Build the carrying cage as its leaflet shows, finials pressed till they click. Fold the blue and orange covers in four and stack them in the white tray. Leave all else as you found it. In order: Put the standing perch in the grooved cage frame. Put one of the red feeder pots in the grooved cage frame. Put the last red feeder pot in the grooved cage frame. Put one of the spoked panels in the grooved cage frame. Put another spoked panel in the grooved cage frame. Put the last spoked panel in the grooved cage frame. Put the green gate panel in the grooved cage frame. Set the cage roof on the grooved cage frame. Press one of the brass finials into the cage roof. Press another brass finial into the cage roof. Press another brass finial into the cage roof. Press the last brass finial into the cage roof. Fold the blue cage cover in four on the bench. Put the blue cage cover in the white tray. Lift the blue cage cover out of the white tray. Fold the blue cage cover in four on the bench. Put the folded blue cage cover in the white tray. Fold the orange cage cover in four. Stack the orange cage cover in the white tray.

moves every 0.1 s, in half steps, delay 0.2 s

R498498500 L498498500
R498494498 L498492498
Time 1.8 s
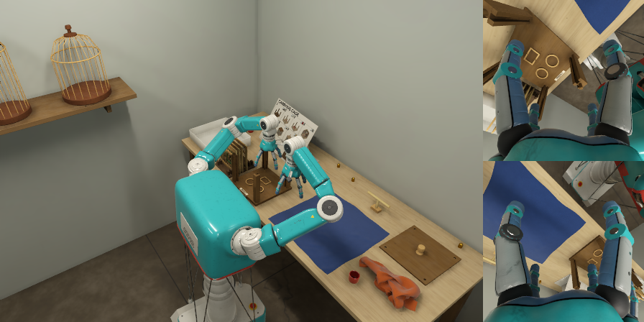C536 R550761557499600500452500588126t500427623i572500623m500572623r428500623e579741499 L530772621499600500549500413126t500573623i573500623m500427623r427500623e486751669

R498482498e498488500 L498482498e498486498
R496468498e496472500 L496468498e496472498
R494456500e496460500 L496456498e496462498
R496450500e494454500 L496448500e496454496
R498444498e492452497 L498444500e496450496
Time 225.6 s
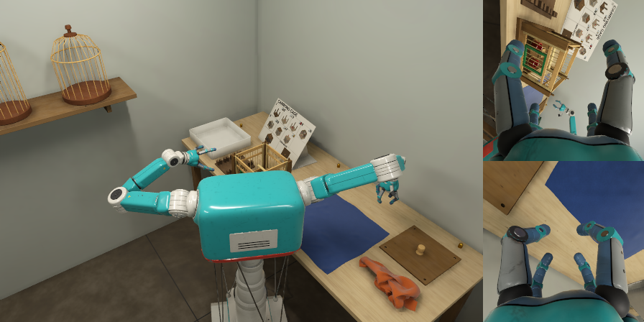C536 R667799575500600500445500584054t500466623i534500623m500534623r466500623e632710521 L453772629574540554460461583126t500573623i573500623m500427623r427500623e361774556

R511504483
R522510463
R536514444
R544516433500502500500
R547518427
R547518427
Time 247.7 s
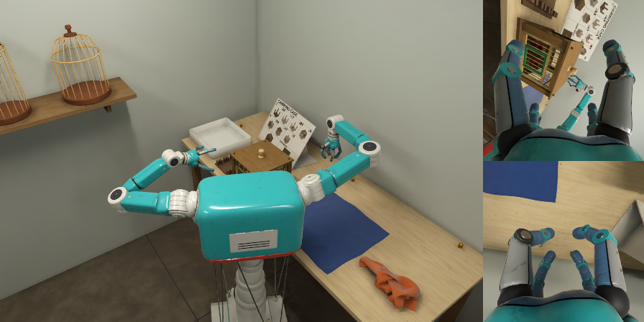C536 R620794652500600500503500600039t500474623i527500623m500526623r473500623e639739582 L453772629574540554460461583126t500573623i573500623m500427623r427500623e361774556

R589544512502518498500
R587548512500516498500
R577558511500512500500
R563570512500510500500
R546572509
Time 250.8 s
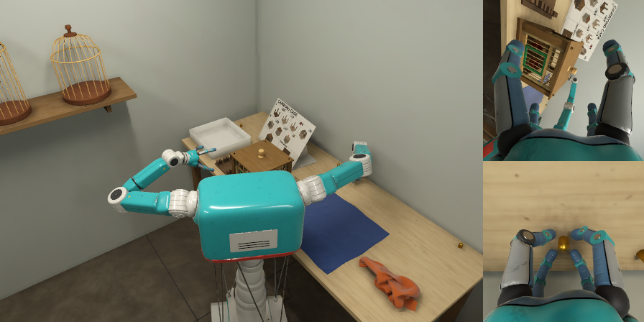C536 R655836658500600500521500598034t500476623i524500623m500524623r476500623e635760592 L453772630574540554460461583126t500573623i573500623m500427623r427500623e361774556

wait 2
Rt500506500i495500500m500495500r505500500
hold
Rt500506500i495500500m500495500r505500500
Rt500506500i494500500m500494500r505500500
Rt500506500i495500500m500495500r505500500
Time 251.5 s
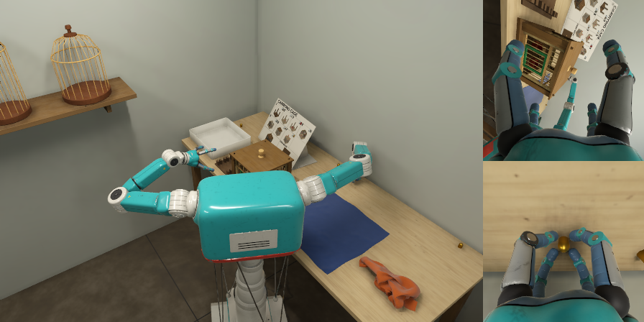C536 R655836658500600500521500598023t500482623i519500623m500519623r481500623e635760591 L453772629574540554460461583126t500573623i573500623m500427623r427500623e361774556

Rt500506500i494500500m500494500r505500500
Rt500506500i494500500m500494500r506500500
Rt500501499i494500499m500499499r501500499
Rt500503498i497500498m500496498r503500498
Rt500511494i486500492m500484491r515500492
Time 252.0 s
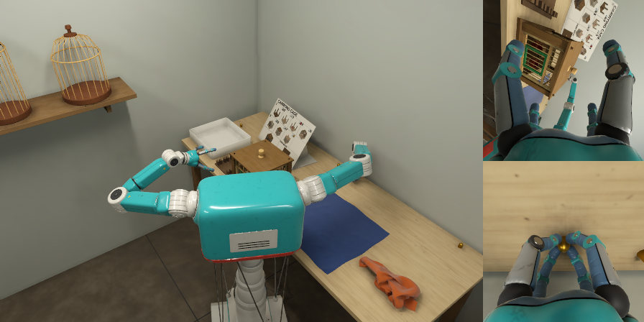C536 R655836658500600500521500598015t500487624i513500624m500515625r485500624e635760591 L453772629574540554460461583126t500573623i573500623m500427623r427500623e361774556

Rt500519489i476500484m500473483r526500484
Rt500523485i470500478m500467477r532500478
hold
Ri472500479m500468477r530500478
hold
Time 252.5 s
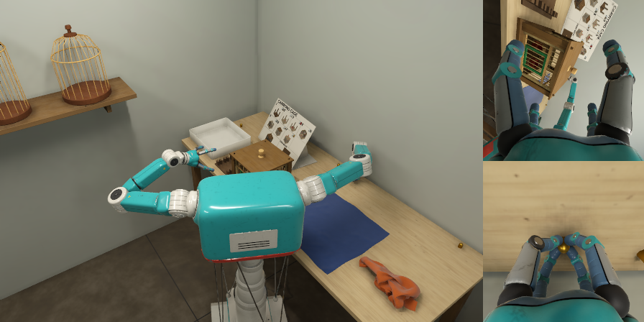C536 R655836658500600500521500598011t500489623i511500622m500514623r486500623e635760591 L453772629574540554460461583126t500573623i573500623m500427623r427500623e361774556

hold
R498482498
R496468496
R494460496
R494464496
R496478496
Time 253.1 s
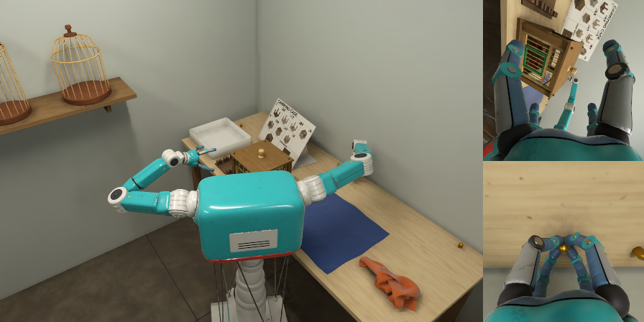C536 R654831657500600500521500598011t500489623i511500622m500514623r486500623e636757590 L453772629574540554460461583126t500573623i573500623m500427623r427500623e361774556

R500490498
hold
hold
hold
R491478489
R479456481
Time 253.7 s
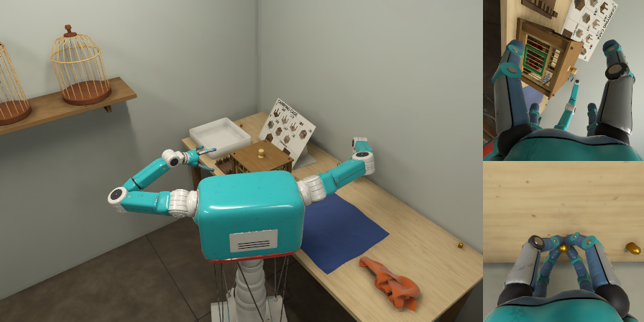C536 R654828657500600500521500598011t500489623i511500622m500514623r486500623e637755589 L453772629574540554460461583126t500573623i573500623m500427623r427500623e361774556

R468434470
R460422463500498500500
R452420459500496500500
R444424460500494502500i472501479m499468476r530501478
R436432462500490502500
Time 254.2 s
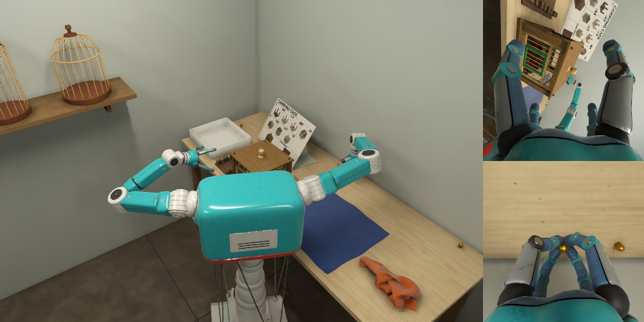C536 R646814651501600500520500598011t500489623i511500622m500514623r486500623e642744578 L453772629574540554460461583126t500573623i573500623m500427623r427500623e361774556

R428438463500488502500
R424444463500486500500i472501480m499468477r530501478
R420448463500484500500i472501480m499468477r530501478
R420452465498482500500i472501480m499468477r530501478
R420452467498482500500i472501479m499468476r530501478
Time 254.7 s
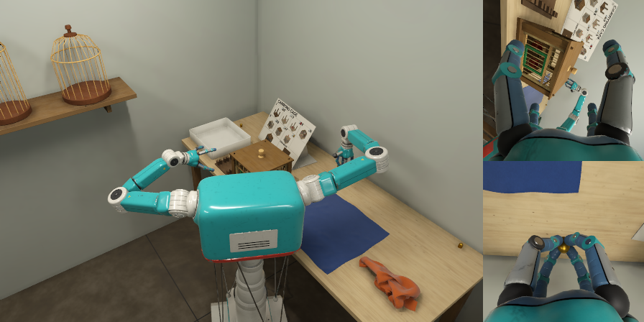C536 R628798641500600501510499600011t500489623i511500622m500514623r486500623e644735569 L453772629574540554460461583126t500573623i573500623m500427623r427500623e361774556

R420450465500482500500i472501479m498468476r530501478
R418450465500482502500i472501480m498468477r530501478
R418450465500482502500i472501480m498468477r530501478
R418452467500482500500i472501480m498468477r530501478e491488517
R418456467498482500500i472501480m498468476r530501478e488488525
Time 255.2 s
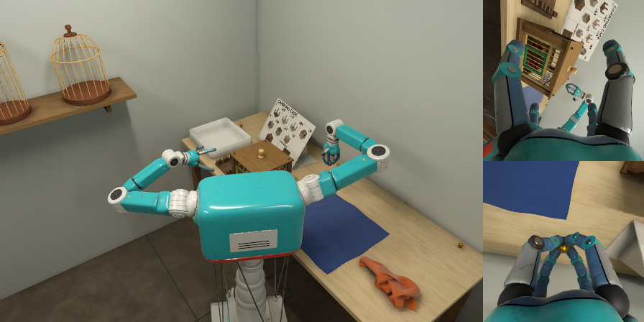C536 R606785632500600501493499600011t500489623i511500622m500514623r486500623e643733569 L453772629574540554460461583126t500573623i573500623m500427623r427500623e361774556

R414458469498482500500t499521486i472501480m498468476r530501478
R410466472500482500500t499521486i472501480m498468476r530501478
R407474476500482500500t499521486i473501480m498468477r530501478
R403484480500482502500t499521486i473501480m498468476r530501478
R403490484500484502500t499521486i473501480m498468476r530501478
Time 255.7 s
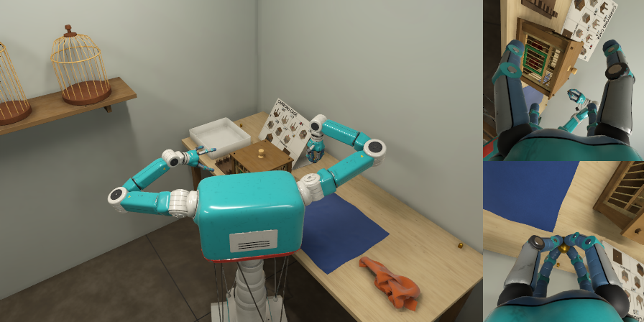C536 R583775624500600501476499597011t500489623i511500622m500514623r486500623e638731580 L453772629574540554460461583126t500573623i573500623m500427623r427500623e361774556

R401492486500484500500t499521486i473502480m498468476r530501478
R401492486500484500500t499521486i473502480m498468476r530502478
R401492484500482500500t499521486i473502480m498468476r530502478e431492572
R403492484500482500500t499521486i473502480m498468476r530502478e424488567
R401492486500484500500t499521486i473502480m498468476r530502478e416490565
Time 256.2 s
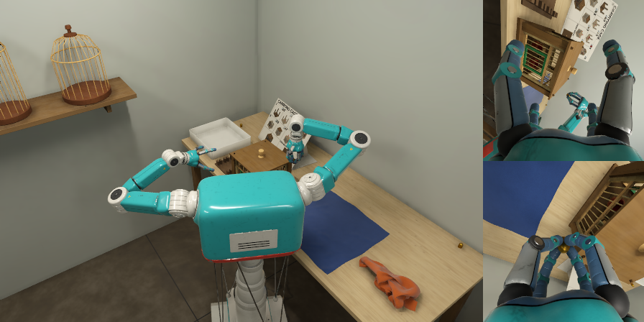C536 R554772619500600501460499591011t500489623i511500622m500514623r486500623e623731601 L453772630574540554460461583126t500573623i573500623m500427623r427500623e361774556

R401494486500484502500t499521486i473502480m498468476r531502478e410494558
R401500488500486502500t499521486i473502480m498468476r531502478e409494550
R404504490500488500500t499521486i473502480m498468476r531502478
R416508491500492500500t499521486i473502480m497468476r530502478
R428510493500494502500t499521486i473502480m497468476r531502478
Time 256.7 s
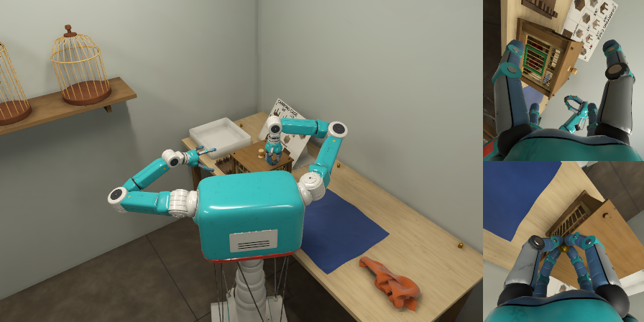C536 R530772616500600500448500586011t500489623i511500622m500514623r486500623e599729616 L453772630574540554460461583126t500573623i573500623m500427623r427500623e361774556

R448512497t499521486i473502480m497468476r531502478
R464510498t499521486i473502480m497468476r531502478
R480504497t499521486i473502480m497468476r531502478
Rt499521486i473502480m497468476r531502477
Rt499521486i473502480m497468476r531502477
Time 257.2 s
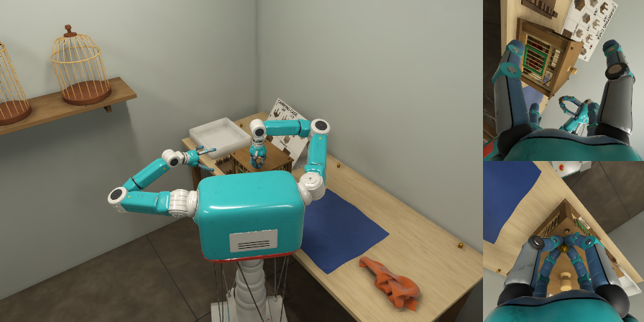C536 R514775615500600500445500584011t500489623i511500622m500514623r486500623e586730620 L453772630574540554460461583126t500573623i573500623m500427623r427500623e361774556

Rt499521486i473502480m497468476r531502477
Rt499521486i473502480m497468476r531502477
Rt499521486i473502480m497468476r531502477
Rt499521486i473502480m497468476r531502477
R502502500t499521486i473502480m497468476r531502477
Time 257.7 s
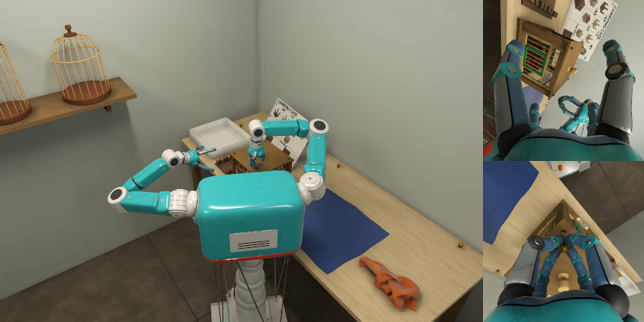C536 R514775614500600500445500584011t500489623i511500622m500514623r486500623e586730620 L453772629574540554460461583126t500573623i573500623m500427623r427500623e361774556

R502508500t499521486i473502480m497468476r531502477
R502510500t499521486i473502480m497468476r531502477
R500508498t499521486i473502480m497468475r531502477
R500508498t499521486i473502480m497468475r531502477
R500510498t499521486i473502480m497468476r531502477
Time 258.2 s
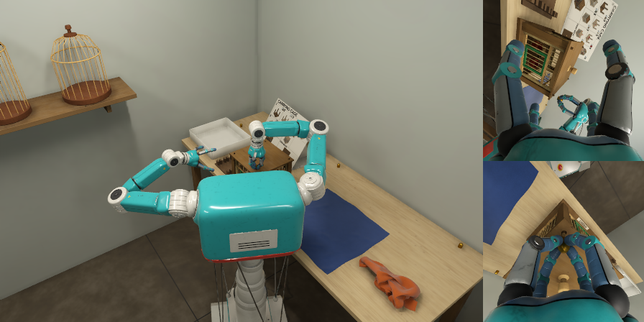C536 R514777615499600500445500584011t500489623i511500622m500514623r486500623e586731620 L453772630574540554460461583126t500573623i573500623m500427623r427500623e361774556

R500510498t499521486i473502480m497468476r531502477
R500508498t499521486i473502481m497468476r531502477
R500506498t499521486i473502481m497468476r531502477
R500504498t499521486i473502481m497468476r531502477
R500502498t499521487i473502481m497468476r531502477
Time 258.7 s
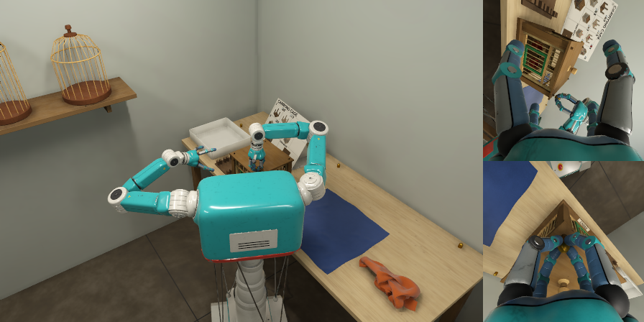C536 R514780615500600500445500584011t500489623i511500623m500514623r486500623e587733620 L453772629574540554460461583126t500573623i573500623m500427623r427500623e361774556

R500500498t499521487i473502481m497468476r531502477
R500500498t499521487i473502481m497468476r531502477
R500502500t499521486i473502481m497468476r531502477
R500502500t499521486i473502481m497468476r531502476
R500502500t499521486i474502481m497468476r531502476
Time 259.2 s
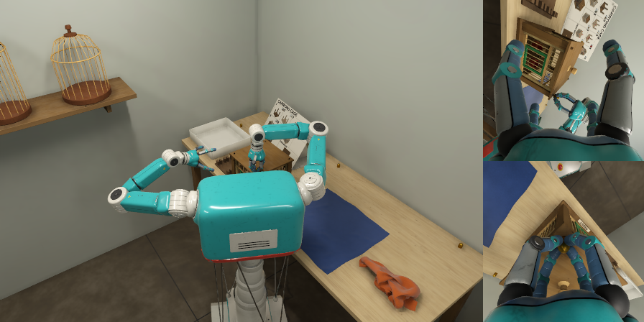C536 R514782615500600500445500584011t500489623i511500623m500514623r486500623e587733621 L453772629574540554460461583126t500573623i573500623m500427623r427500623e361774556

R500502498t499521486i474502481m497468476r531502476
R500504500t499521486i474502481m497468476r531502477
R500504500t499521486i474502481m497468476r531502477
R500502500t499521486i474503481m497468476r531502477
R500496498t499521486i474503481m497468476r531502477
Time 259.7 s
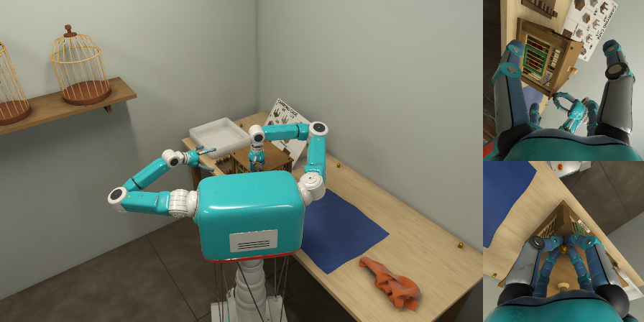C536 R514783615500600500445500584011t500489623i511500622m500514623r487500623e587734621 L453772629574540554460461583126t500573623i573500623m500427623r427500623e361774556

Rt499521486i474503481m497468476r531502477
Rt499521486i474503481m497468476r531502477
Rt499521486i474503481m497468475r531502476
Rt499520486i474503481m497468475r531502476
Rt499520486i474503481m497468476r531502477
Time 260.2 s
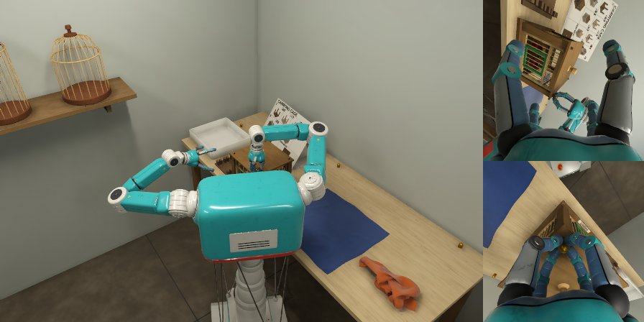C536 R514783615500600500445500584011t500489623i511500622m500514623r487500623e586734621 L453772629574540554460461583126t500573623i573500623m500427623r427500623e361774556

R500500500t499520486i474503481m497468476r531502477
R500504500t499520487i474503482m497468476r531502477
R500510500t499520487i474503482m497468476r531503477
R500512500t499520487i474503482m496468476r531503477
R500512500t499520487i474503482m496468476r530503478
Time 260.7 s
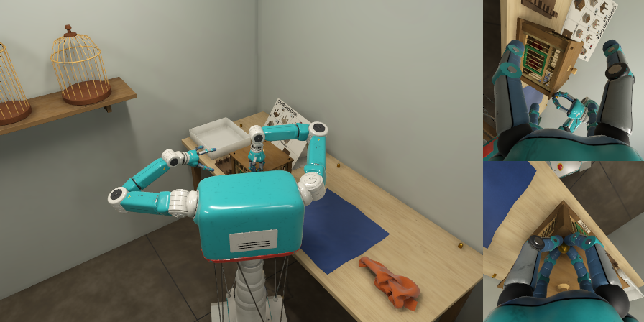C536 R514784614499600500445499584011t500489623i511500622m500514623r487500623e587734621 L453772629574540554460461583126t500573623i573500623m500427623r427500623e361774556

Rt499520487i474503482m496468476r530503478
R502514500t499520487i474503482m496468476r530503478
Rt499520487i474503482m496468476r530503478
R500512500t500522485i472500478m500469477
hold
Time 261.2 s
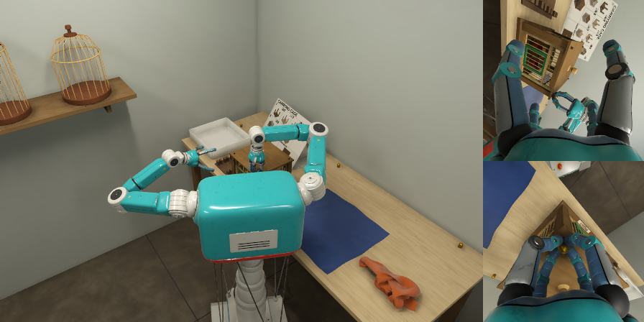C536 R514784614499600501445499584011t500489623i511500622m500514623r487500623e587735621 L453772629574540554460461583126t500573623i573500623m500427623r427500623e361774556

hold
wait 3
R500504500
R500508500
hold
hold
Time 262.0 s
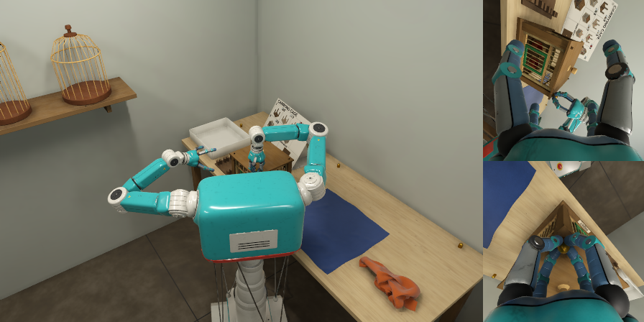C536 R514784614499600501445499584011t500490623i511500622m500514623r486500623e587734621 L453772629574540554460461583126t500573623i573500623m500427623r427500623e361774556

R500506500
hold
R500504500
R500502500
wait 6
R500500500i472500479
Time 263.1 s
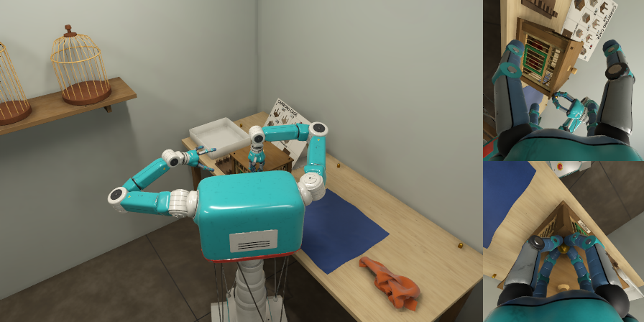C536 R514784614499600500445499584011t500489623i511500622m500514623r486500623e587734621 L453772629574540554460461583126t500573623i573500623m500427623r427500623e361774556

hold
hold
hold
hold
hold
hold
R502498500
R502496500
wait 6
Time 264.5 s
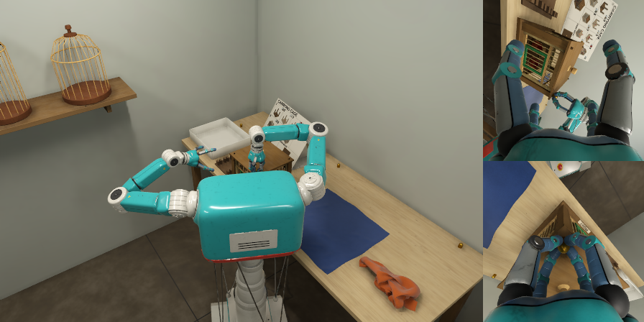C536 R514783614499600500445500584011t500489623i511500622m500514623r486500623e587734621 L453772629574540554460461583126t500573623i573500623m500427623r427500623e361774556

Rt500512494i485500492m500482491r517500491
Rt500499500i499500500m500499500r501500500
Rt500499500i501500500m500501500r499500500
Rt500498499i502500499m500502499r498500499
Rt500497499i503500499m500503499r497500499
Rt500494499i505500499m500505499r494500499
Rt500494500i506500500m500505500r495500500
Rm500502500r498500500
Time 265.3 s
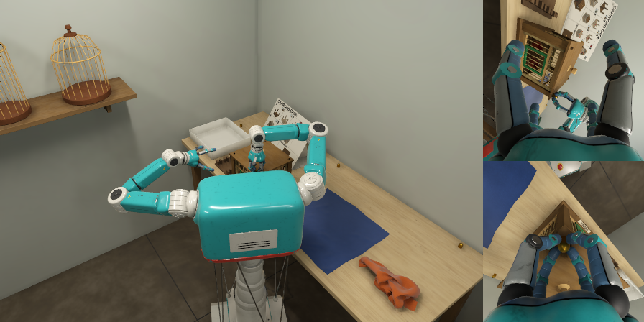C536 R514783615500600500445500584018t500485623i515500623m500517623r483500623e587734621 L453772629574540554460461583126t500573623i573500623m500427623r427500623e361774556

Ri502500501r500500501
hold
hold
R500474498t500493500i507500500m500507500r493500500
R506452500
R533450514500506500500
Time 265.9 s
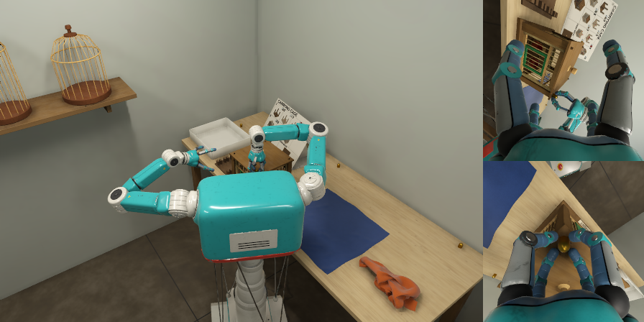C536 R514783615500600500445500584027t500480623i520500623m500520623r480500623e587733621 L453772630574540554460461583126t500573623i573500623m500427623r427500623e361774556

R564462532500510500500
R583480543500512500500
R589494548500514500500
R587502548500514498500
R589502548500514498500
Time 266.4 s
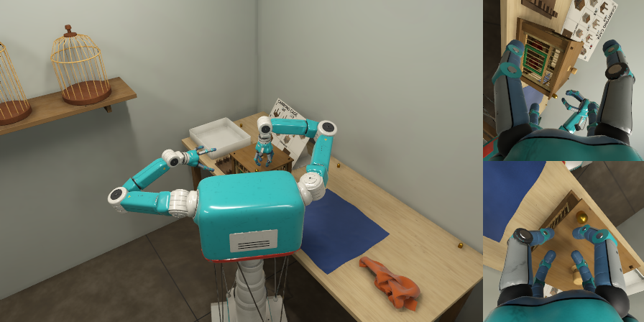C536 R528774622500600500451500587040t500473623i527500623m500527623r473500623e602732615 L453772630574540554460461583126t500573623i573500623m500427623r427500623e361774556

R589502548500514500500
R589502548500514500500
R587502548502514498500
R587502544502514498500e544498463
R592506530500514500500
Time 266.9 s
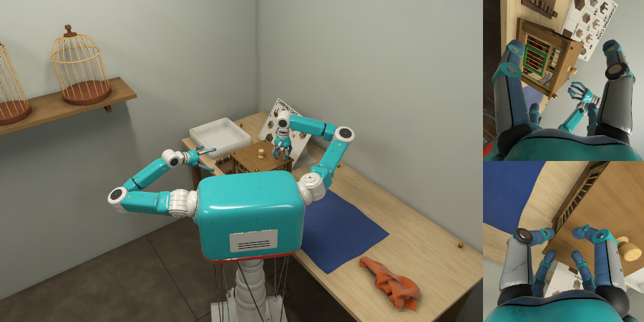C536 R552775636500600500463500593040t500473623i527500623m500527623r473500623e618735606 L453772629574540554460461583126t500573623i573500623m500427623r427500623e361774556

R597508516500516500500
R598514496500516500500
R597516482500516500500
R596516476500516500500
R596516476502516500500
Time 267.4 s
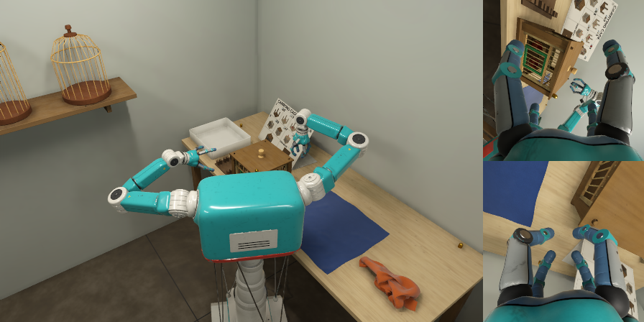C536 R578779641500600500477500597040t500473623i527500623m500527623r473500623e633735591 L453772630574540554460461583126t500573623i573500623m500427623r427500623e361774556

R596518476500516500500
R596518476500516500500
R598518476500518500500
R598516474500518498500
R594516472500516500500
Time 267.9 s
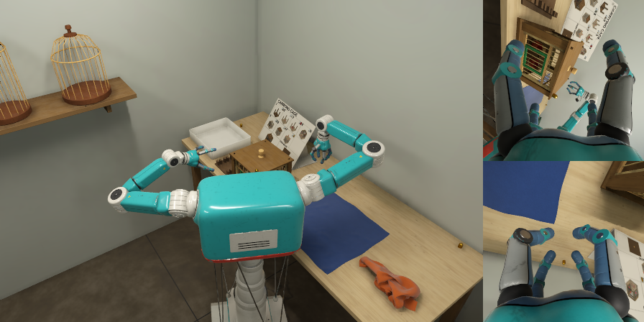C536 R604784635500600500492500600040t500473623i527500623m500527623r473500623e643733571 L453772629574540554460461583126t500573623i573500623m500427623r427500623e361774556

R592518468500516500500
R587518453500514500500
R578516441500512500500
R571516430500512500500
R567516426500512498500e493476423
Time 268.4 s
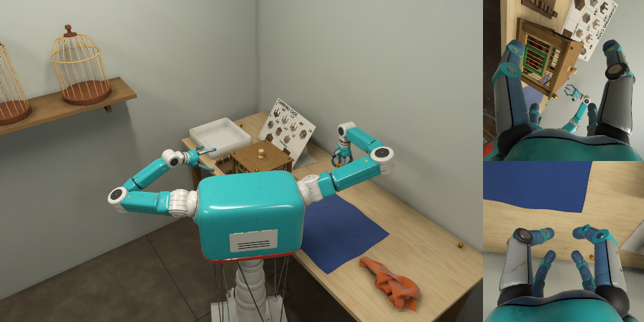C536 R629789626500600500506500600040t500473623i527500623m500527623r473500623e645727553 L453772630574540554460461583126t500573623i573500623m500427623r427500623e361774556

R565514424500512500500
R563514426500510500500
R558514432500510500500
R548510445500508500500
R537508458500506500500
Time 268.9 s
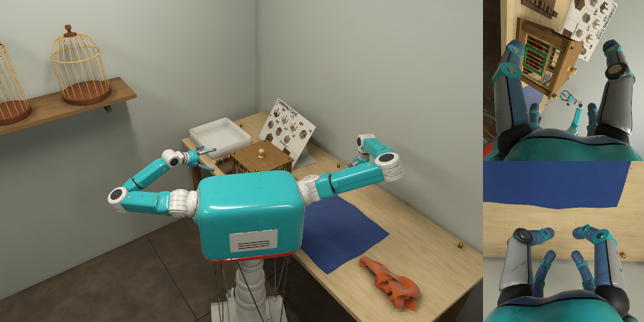C536 R648794605500600500518500598040t500473623i527500623m500527623r473500623e642721534 L453772629574540554460461583126t500573623i573500623m500427623r427500623e361774556

R528506470500504500500
R515502483
hold
hold
hold
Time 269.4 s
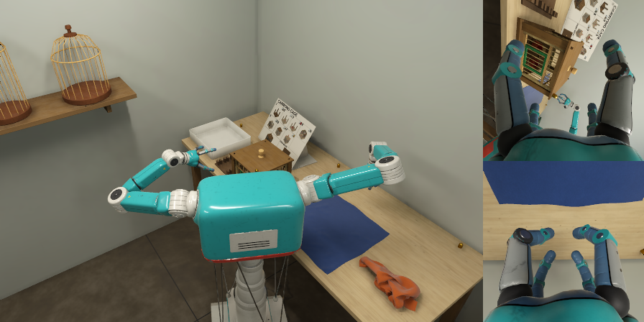C536 R654796598500600500521500598040t500473623i527500623m500527623r473500623e640720530 L453772629574540554460461583126t500573623i573500623m500427623r427500623e361774556

hold
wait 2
R500498502
hold
R500498500
hold
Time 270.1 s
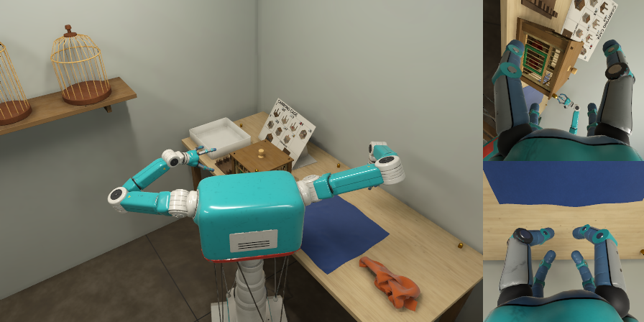C536 R654796598500600500521500598040t500473623i527500623m500527623r473500623e640720530 L453772629574540554460461583126t500573623i573500623m500427623r427500623e361774556

B500500501
B500500507
B500500520
R498498500 B500500537
L498498498 B500501550
R498498502 B500502562
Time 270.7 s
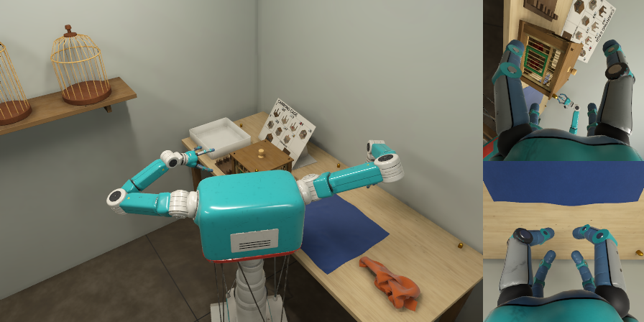C536 R651796605500600500516500599040t500473623i527500623m500527623r473500623e640720537 L448772627571540558456461581126t500573623i573500623m500427623r427500623e360774549

L498498500 B500503570
R500498502 B500504576
B500506576
B500508575
B500509568
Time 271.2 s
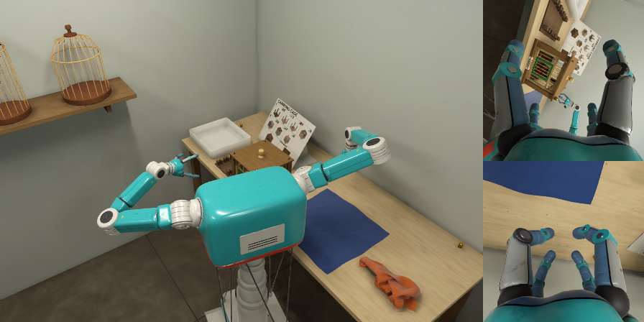C536 R628796640500600500492500600040t500473623i527500623m500527623r473500623e635720571 L427772611555540573438461568126t500573623i573500623m500427623r427500623e361774514

R500498498 B500511559
B499512547
B498514533
R504498496 B498515520
B496516509
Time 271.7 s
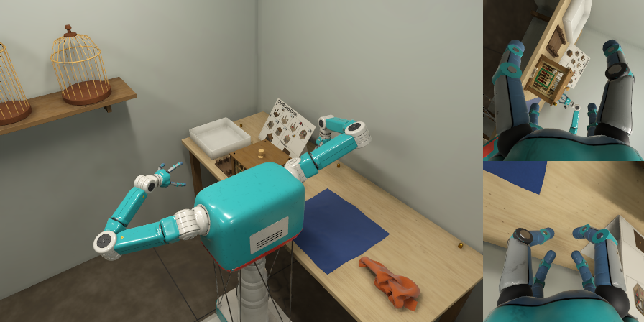C536 R605796663500600500472500596040t500473623i527500623m500527623r473500623e626720597 L413772596540540582426461555126t500573623i573500623m500427623r427500623e367774487

R504498498 L502498500 B488516503
B477516504
B465514517
B455512522
R498496496 L500496496 B447511522
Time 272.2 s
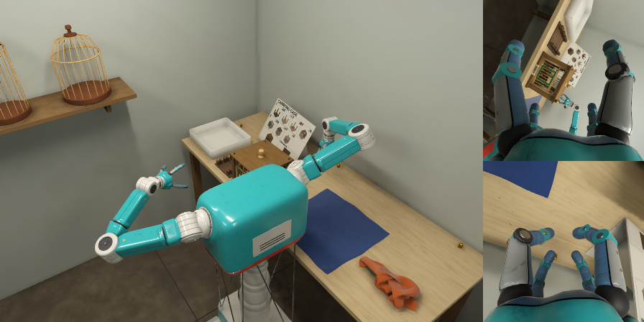C536 R614796653500600500475500597040t500473623i527500623m500527623r473500623e632720585 L420772590542540581427461557126t500573623i573500623m500427623r427500623e371774483

B441510523
B436509523
R502498498 B435508523
B437507523
B441506523
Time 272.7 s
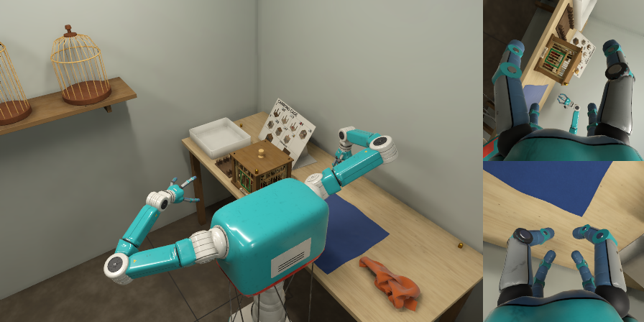C536 R631796626500600501475500597040t500473623i527500623m500527623r473500623e649720559 L437772563542540581427461557126t500573623i573500623m500427623r427500623e388774456

B449505523
B459504523
B470504523
B482504523
R498498504 B493504518
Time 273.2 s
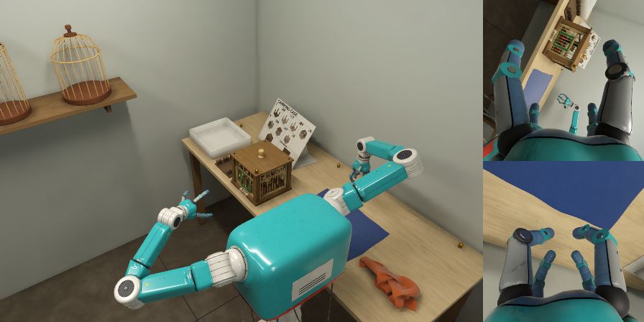C536 R644796605500600501474499597040t500473623i527500623m500527623r473500623e662720539 L450772542541540582427461556126t500573623i573500623m500427623r427500623e402774435

R498498504 L498502506 B499503501
B501503480
R504498496 L504496498 B501503459
R506496492 B501502443
L502498500 B501501432
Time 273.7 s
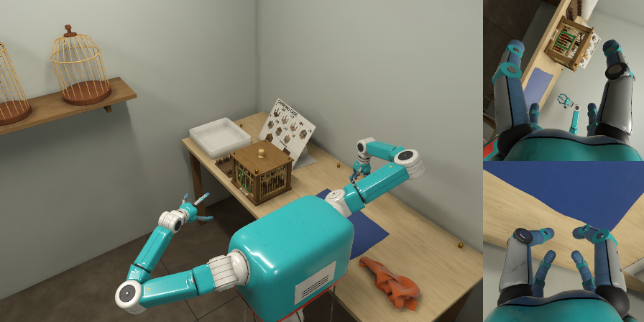C536 R647796601500600500477500597040t500473623i527500623m500527623r473500623e664720534 L452772543543540581428461558126t500573623i573500623m500427623r427500623e401774437

R502500500500502500500 L502498504 B501500425
B501499422
B501497424
B501495426
B501494433
